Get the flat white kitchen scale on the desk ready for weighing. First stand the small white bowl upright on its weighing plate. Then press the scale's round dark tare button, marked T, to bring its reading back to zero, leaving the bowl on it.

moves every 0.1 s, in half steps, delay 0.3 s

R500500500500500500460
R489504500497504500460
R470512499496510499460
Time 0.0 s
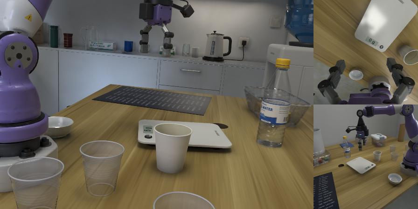C514 R498515439500600500559500419082

R445520497493516499500
R419528495489524500500
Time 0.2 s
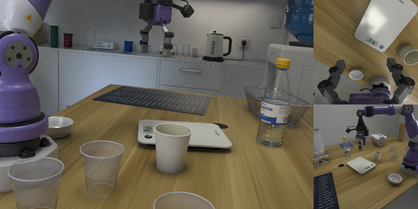C514 R498515439500600500558500419082

R406534494487530499460
R401536494487532499475
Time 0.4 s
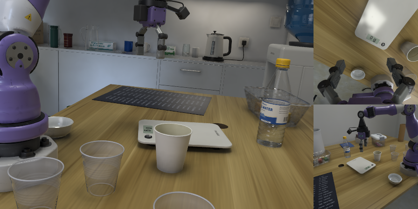C514 R494517439501600498554498416082

R399536495487532499500
R399536495486530498500
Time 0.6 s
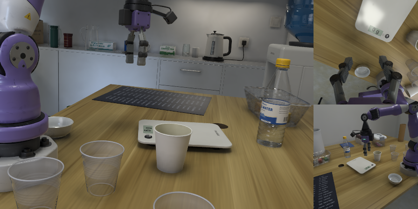C514 R484520439501600493546493411047

R404538494486530498500
R406542494487530496500
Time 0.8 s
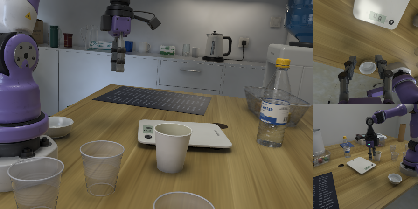C514 R473524438501599488534488407042

R412550491489528497500
R422556489490524499500
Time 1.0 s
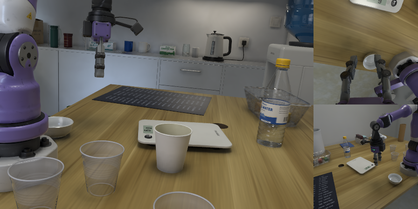C514 R462528437502598482523483404036

R446554487493518499500
R473548488
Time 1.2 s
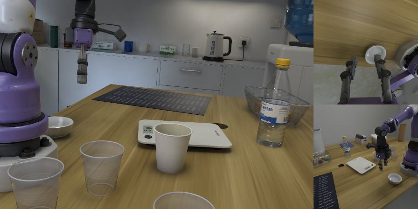C514 R452533436502597478512477403036

R491532492
R498512496500502503500
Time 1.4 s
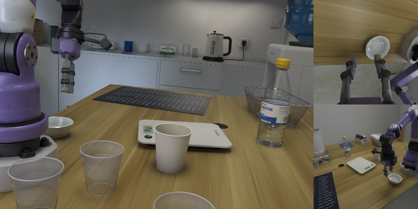C514 R444540435502597474504474404036

hold
hold
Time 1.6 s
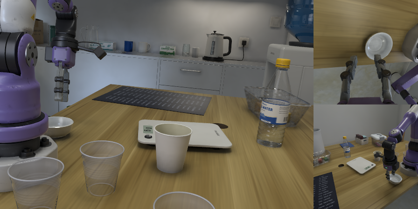C514 R442545434501596473502473404036

R500512497
R501526493
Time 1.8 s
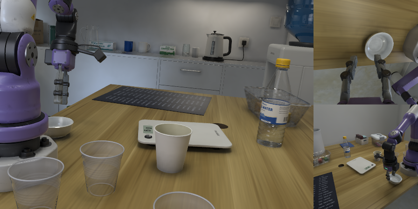C514 R442545433500596473501473404036

R501536490
R501538487500500500482
